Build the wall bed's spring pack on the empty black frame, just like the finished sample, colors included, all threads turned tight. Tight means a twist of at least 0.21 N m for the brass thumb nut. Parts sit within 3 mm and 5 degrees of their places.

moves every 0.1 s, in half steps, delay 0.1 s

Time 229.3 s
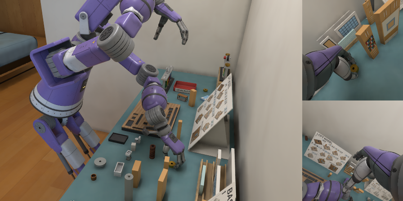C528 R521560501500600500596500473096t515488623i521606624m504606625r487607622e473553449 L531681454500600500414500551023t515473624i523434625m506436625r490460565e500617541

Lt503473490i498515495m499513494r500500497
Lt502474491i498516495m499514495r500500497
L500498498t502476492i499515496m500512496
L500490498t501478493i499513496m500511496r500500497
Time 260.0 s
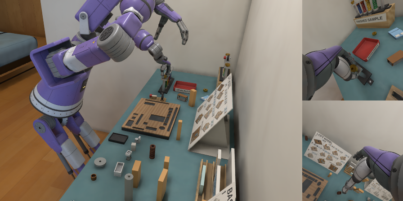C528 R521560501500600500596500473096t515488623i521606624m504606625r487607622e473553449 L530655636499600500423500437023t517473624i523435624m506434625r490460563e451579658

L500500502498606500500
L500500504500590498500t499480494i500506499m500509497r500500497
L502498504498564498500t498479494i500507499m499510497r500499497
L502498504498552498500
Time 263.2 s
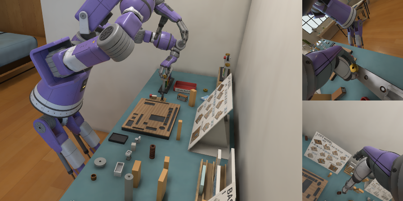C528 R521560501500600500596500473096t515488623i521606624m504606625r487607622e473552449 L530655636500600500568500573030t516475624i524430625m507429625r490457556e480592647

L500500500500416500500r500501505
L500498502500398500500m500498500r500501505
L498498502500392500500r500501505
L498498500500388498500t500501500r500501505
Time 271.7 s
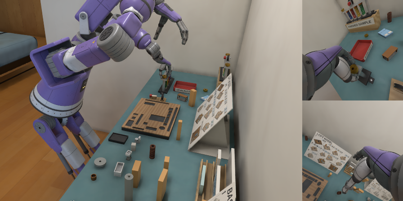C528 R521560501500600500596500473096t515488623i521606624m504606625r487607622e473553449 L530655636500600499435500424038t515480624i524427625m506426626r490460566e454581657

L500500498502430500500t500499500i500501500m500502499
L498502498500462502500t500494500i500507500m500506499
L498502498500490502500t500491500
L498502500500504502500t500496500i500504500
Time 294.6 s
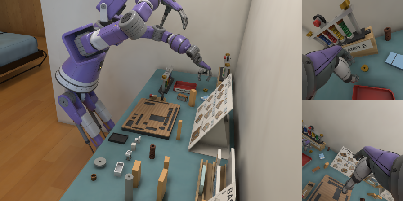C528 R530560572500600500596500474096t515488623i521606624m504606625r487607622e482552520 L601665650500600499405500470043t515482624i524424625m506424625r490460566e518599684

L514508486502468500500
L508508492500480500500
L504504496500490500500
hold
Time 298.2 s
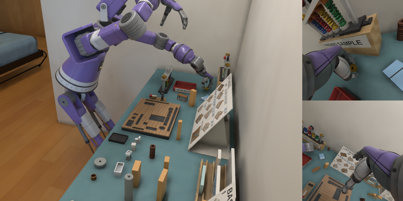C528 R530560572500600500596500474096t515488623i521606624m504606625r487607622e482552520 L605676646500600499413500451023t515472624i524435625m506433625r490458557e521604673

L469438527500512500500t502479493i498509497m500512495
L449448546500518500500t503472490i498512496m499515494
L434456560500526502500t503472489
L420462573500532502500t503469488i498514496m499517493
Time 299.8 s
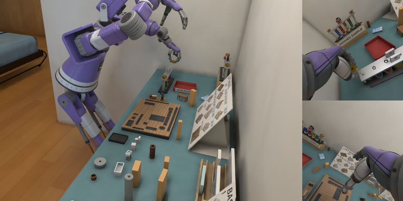C528 R530560572500600500596500474096t515488623i521606624m504606625r487607622e482552520 L548647695501600500403501526023t514472624i524436625m506434625r490457556e455585729

hold
hold
hold
hold
hold
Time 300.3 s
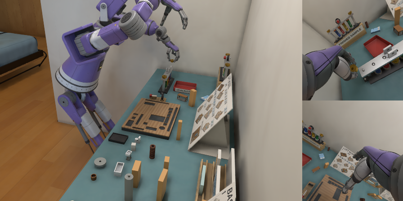C528 R530560572500600500596500474096t515488623i521606624m504606625r487607622e482552520 L547647696500600500404500527023t514472624i524436625m506434625r490457556e455586729

hold
L500502496
L498506492
L493510484
L493514478
L493516478
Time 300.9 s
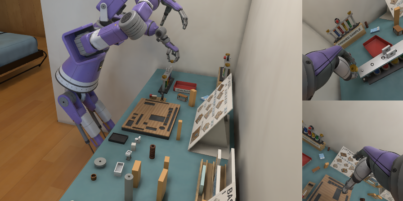C528 R530560572500600500596500474096t515488623i521606624m504606625r487607622e482552520 L546649694500600500404500527023t514472624i524436625m506434625r490457556e455585729

L495518484
L498518492
L498516496
L500512500
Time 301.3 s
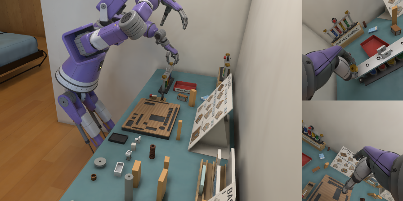C528 R530560572500600500596500474096t515488623i521606624m504606625r487607622e482552520 L545652691500600500404500527023t514472624i524436625m506434625r490457556e456586729

hold
L500502500
hold
hold
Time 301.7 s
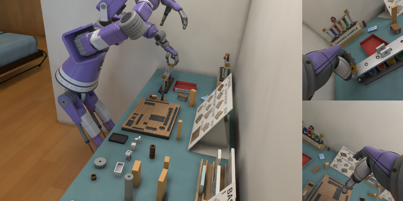C528 R530560572500600500596500474096t515488623i521606624m504606625r487607622e482552520 L545654691500600500404500527023t515472624i524436625m506434625r490457556e457586729

L500502502500522502500t502480494i498507498m500511496
L500504502500546502500
L500502502500562500500
L500502502500570500500
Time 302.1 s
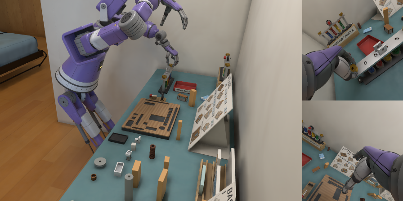C528 R530560572500600500596500474096t515488623i521606624m504606625r487607622e482552520 L545654691500600500415500552023t516472624i523435625m507434625r490457556e458585729

L500502502500576500500
L500502504500588500500t500479493i499509497
L500502504500600500500
L500502504498610500500i499510497m499512495
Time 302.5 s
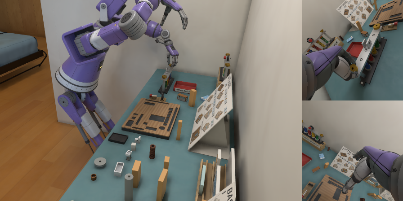C528 R529560572500600500596500474096t515488623i521606624m504606625r487607622e482552520 L545654692500600500452500588023t516472624i524435625m507434625r490457556e469587727

L502502502500612500500t500478493m499513495
L502502502500612500500t500477492i498511497
L502502502502612502500e598504447
L504502502502612502500
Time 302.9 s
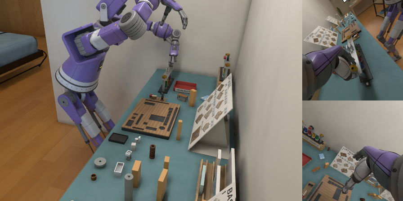C528 R530560572500600500596500474096t515488623i521606624m504606625r487607622e482552520 L545654692501600499530501595023t516472624i524435625m506434625r490457556e488589718

L504500502502610500500
L502500502502594500500
L502502502504568502500t499478493
L502502502504538502500
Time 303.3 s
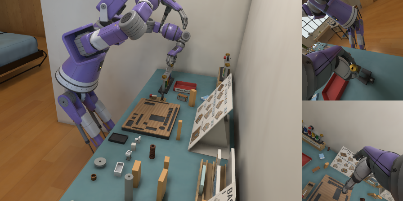C528 R530560572500600500596500474096t515488623i521606624m504606625r487607622e482552520 L545654692501600499585500552023t515471624i523435625m506433626r490457556e500590710

L502500502502516500500
Lt500479493i499510497
L502500502502500500500
L502502500t500484495i499508498m500510496
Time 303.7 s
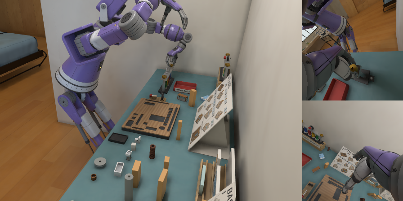C528 R530560572500600500596500474096t515488623i521606624m504606625r487607622e482552520 L545654692500600499591500541023t515471624i523435625m506433626r490457556e501590709

L502502498502496500500t500494499i499503500m500504499
L502502498502494500500t500501500i499500500m500499500
L500502498500492500500t500501500i500499500
L502502498500490500500t500501500i500498500m500498500
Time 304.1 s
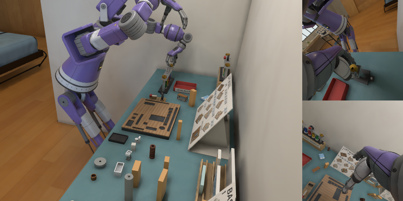C528 R529560572500600500596500474096t515488623i521606624m504606625r487607622e482552520 L545654692500600500590500544026t515473624i523434626m506432626r490457556e501590709

L502500498502476500500t500502500i500498500m500498500e494494506
L500500500502456500500t500505500i500495500m500495500r500500501
L498500500500428500500t500507500i500493500r500501505
L498502502500406500500t500505500i500493500r500503506
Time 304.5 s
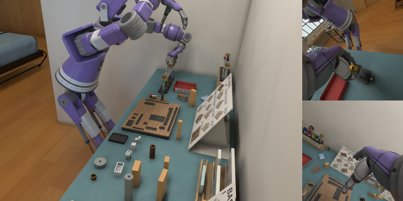C528 R530560572500600500596500474096t515488623i521606624m504606625r487607622e482552520 L546654692500600500577500563033t515477624i524429626m506428626r490457556e497589712

L500500502500394500500t500502500i500498500r500503507
L500498500500394500500i500501500r500501505
L498498500498394500500r500500504
L498500500498394498500
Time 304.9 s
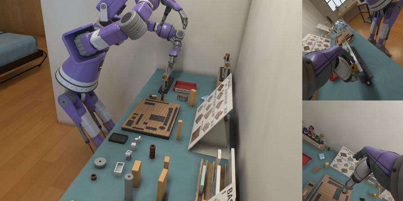C528 R530560572500600500596500474096t515488623i521606624m504606625r487607622e482552520 L546654692499600501514499599039t515480624i524426626m506427626r490460564e481589722

L498500502500392498500
Re500500500 L500500500500392498500e411496527
L500498500498402498500
L500498498498416498500
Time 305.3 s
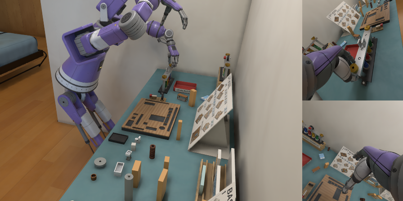C528 R530560572500600500596500474096t515488623i521606624m504606625r487607622e482552520 L546654692500600500435500576039t515480624i524426626m506427626r490460566e463587728

L498500500500424500500
L500500498500428500500
L500500498500428500500
L500500498500426498500e494506502
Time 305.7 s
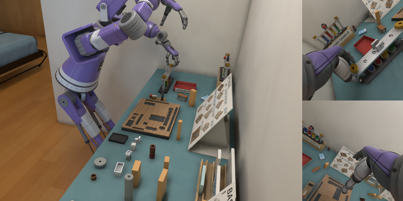C528 R530560572500600500596500474096t515488623i521606624m504606625r487607622e482552520 L545655692499600500407499538039t515480624i524426626m506427626r490460566e458585729

L500500500500418498500
L502498500500410498500
L502500500500402500500
L502500500500396500500
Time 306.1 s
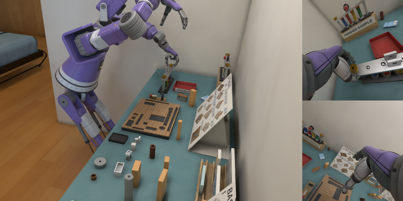C528 R530560572500600500596500474096t515488623i521606624m504606625r487607622e482552520 L545654692500600499402500479039t515480624i524426626m506427626r490460566e463587728

L502500500502390500500
L500500500502394502500
L500500500502410502500
L500500500502434502500t500498500i500502500m500503499
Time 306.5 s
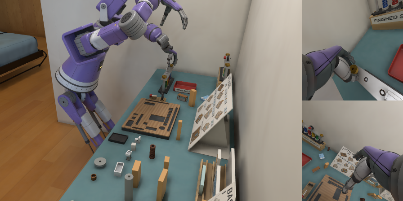C528 R530560572500600500596500474096t515488623i521606624m504606625r487607622e482552520 L546654692501600499444500417039t515480624i524426626m506427626r490460566e480589723

L498500500502462502500t500495500i500506500m500506499
L498502500
L500502500500504502500t500495500i500505500m500505500
L500500500500510502500t500498500i500501500m501500500
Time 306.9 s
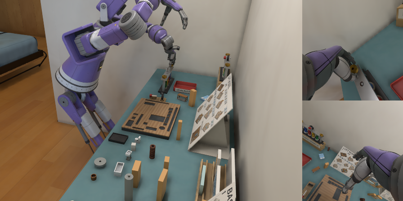C528 R530560572500600500596500474096t515488623i521606624m504606625r487607622e482552520 L546654692500600500463500407029t515476624i524432626m506432625r490460566e484589721

L500500500500524500500t501488497i499505498m500504498r500500498
L500500502500540500500t502481494i499508497m500506497r500500497
L500500502500566500500t501487496i499505498m500505498
L500500502500590500500t500483495i499506498m500506498r500500497
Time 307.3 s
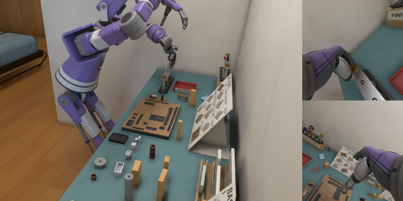C528 R530560572500600500596500474096t515488623i521606624m504606625r487607622e482552520 L546655691500600500438500422024t516474624i523435624m506434624r490460563e478588724

Re500500500 L500500504500606500500t500479493i499508498m500508497r500500497e403494531
L500500504500606500500t501474491i499510497m499510496
L500500504498600498500r500499497
L500500504498590498500i499511497m499511496
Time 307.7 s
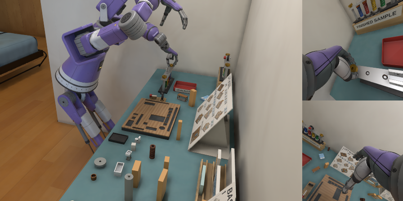C528 R529560572500600500596500474096t515488623i521606624m504606625r487607622e482552520 L545655691499600500403499476023t517473624i523435624m506434624r490460560e461587728

L500500504498584498500t500477493m500510497r500499497
L502500504498576498500t499478493i499510497m500509497
L502500504500574498500t499481494i499509498m500508498r500499498
L502500504500574500500t498484495i499507498m500507498
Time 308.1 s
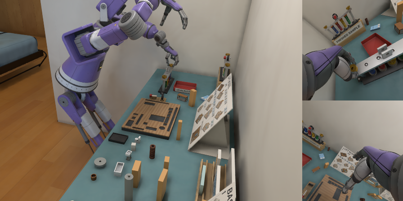C528 R530560572500600500596500474096t515488623i521606624m504606625r487607622e482552520 L545655691499600500406499534023t516473624i524435624m506434624r490459557e458585729

L504500504500576500500t498487497i499505499m500505499r500499499
L504500504498578500500t497490498i499505499r500499499
L504500504498586498500i499504499m500504499
L504500502498598500500t497491498
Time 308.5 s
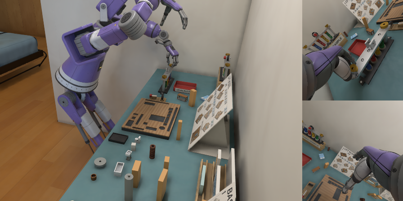C528 R529560572500600500596500474096t515488623i521606624m504606625r487607622e482552520 L545655692500600500437500578024t516473624i524434625m506434625r490457556e465587728

L504500502500606500500t497492498i499504499m500503499
L504500500500606500500t497494498i499504499
L504500500500608500500
L504500500500608500500t498492498m500504499e591506451
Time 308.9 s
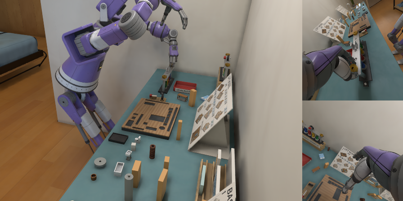C528 R530560572500600500596500474096t515488623i521606624m504606625r487607622e482552520 L545655692500600500507500600025t515473624i524434625m506433625r490457556e483589721

L504500500500610500500t498489497i499506498m500506498
L504500500500606500500t499485496i499507498m500507497
L504500498500594502500i499508498m500508497
L502500498502576500500t499485496e539496467
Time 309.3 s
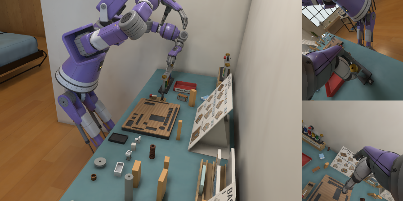C528 R530560572500600500596500474096t515488623i521606624m504606625r487607622e482552520 L545655692500600499574500567024t515473624i524434625m506433625r490457556e498590712

L502500498502550500500i499508498m500508497
L502498498500524500500
hold
Lt500486496i498507498
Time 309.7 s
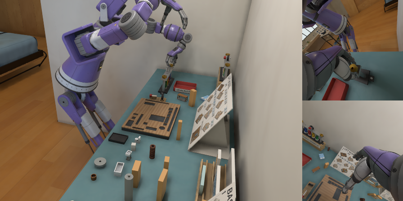C528 R530560572500600500596500474096t515488623i521606624m504606625r487607622e482552520 L545655692500600500591500542024t515473624i524435625m507433625r490457556e501590709

Lt500487497m500507498
L502500498500498500500t500494498i499503499m500504499
L502500498500496500500t500499500i501500500m500501500
L502500498500494500500t500501500i501499500m500499500
L502500498500492500500t500501500i500498500m500498500
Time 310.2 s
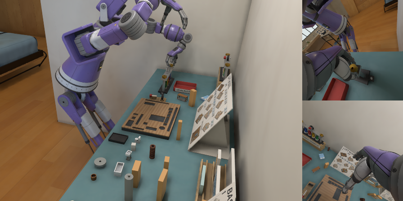C528 R530560572500600500596500474096t515488623i521606624m504606625r487607622e482552520 L545655692500600500590500544026t515474624i524434625m507432625r490457556e501590709

L500500500500482500500t500502500i500498500m500498500
L500500500500466500500t500503500i500498500m500497500
L500500500500440500500t500504500i500497500m500497500
L500500500500414500500
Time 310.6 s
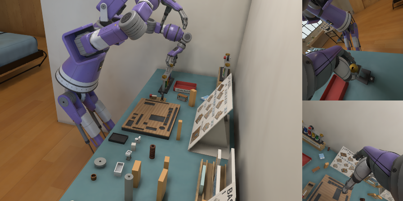C528 R530560572500600500596500474096t515488623i521606624m504606625r487607622e482552520 L546655692500600500580500560031t515476624i524431625m507429625r490457556e497590712

L498500500500400500500
L498500502500392500500i500499500r500501503
L500498502500392500500t500501500i500498500m500499500r500501505
L500498500498394498500r500501506
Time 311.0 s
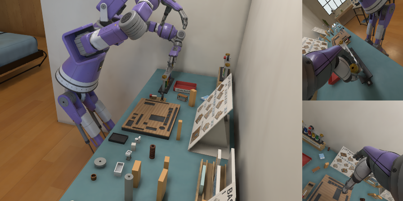C528 R530560572500600500596500474096t515488623i521606624m504606625r487607622e482552520 L545655692499600501520499598035t515479624i524429625m507428625r490458557e482589722

L498500500498394498500i499499500r500501506
Re500500500 L498500500498394498500r500501505e411492531
L500500500500402498500r500501504
L500498498500412498500
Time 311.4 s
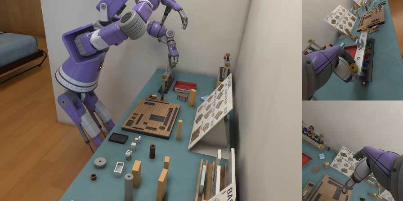C528 R530560572500600500596500474096t515488623i521606624m504606625r487607622e482552520 L545655692499600501447499585037t515479624i524427625m507427625r490459564e465587728

L498500498500420500500
L500500498498426498500
L500498498498428498500e482496503
L500498498500428500500
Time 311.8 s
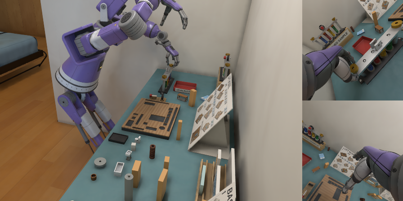C528 R530560572500600500596500474096t515488623i521606624m504606625r487607622e482552520 L545655692499600500409499542037t515479624i523427625m507427625r490459566e458585729

L500500498500422500500e500512502
L500500500500416500500
L502498500500406498500
L504500500502398498500
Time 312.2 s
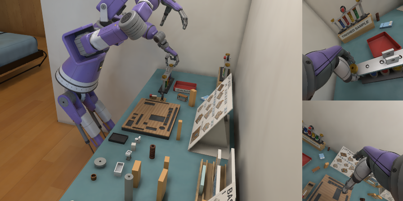C528 R530560572500600500596500474096t515488623i521606624m504606625r487607622e482552520 L545655692499600499401499485037t515479624i523427625m507427625r490459566e461587728

L502500502502394500500
L502500502502392502500
L500502500502402502500
L500502498502422502500
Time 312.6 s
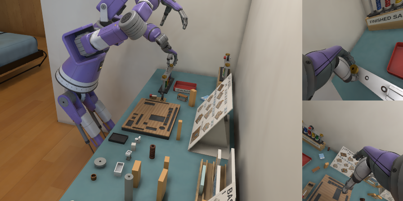C528 R530560572500600500596500474096t515488623i521606624m504606625r487607622e482552520 L546654692501600499445500417037t515479624i523427625m507427625r490459566e479589723

L498500500502450502500t500496500i500504500m500505500
hold
L500502500500500502500
L500502500500508502500t500501500i500504500m500503500
